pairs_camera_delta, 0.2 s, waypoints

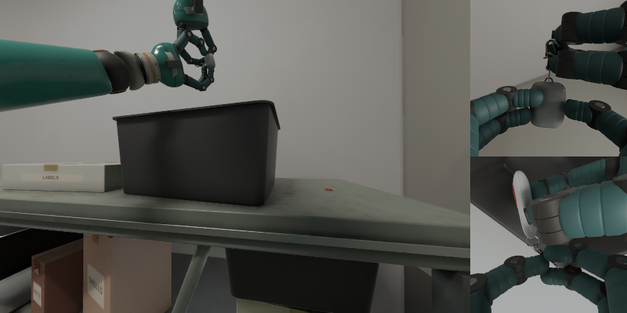R -107 -266 468, 6 88 48, -87 28 -41, 0, tips 0 -8 131, 12 4 130, -12 -1 129. L -71 -257 432, 72 -42 55, -16 -87 -46, 24, tips 0 23 129, 12 -13 127, -12 -23 132. Camera 101, 0 -100 1

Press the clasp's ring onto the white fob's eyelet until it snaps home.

R: position x=+0 y=-1 z=+0 grip=+1 thumb thumb_x=+0 thumb_y=+15 thumb_z=-13 index index_x=+0 index_y=-10 index_z=-5 middle middle_x=+0 middle_y=-7 middle_z=-5 | L: position x=+1 y=+1 z=+0 rotation rx=-0.1 ry=+0.1 rz=+0.0 grip=-15 thumb thumb_x=+0 thumb_y=-10 thumb_z=-5 index index_x=+0 index_y=+0 index_z=+0 middle middle_x=+0 middle_y=+12 middle_z=-5
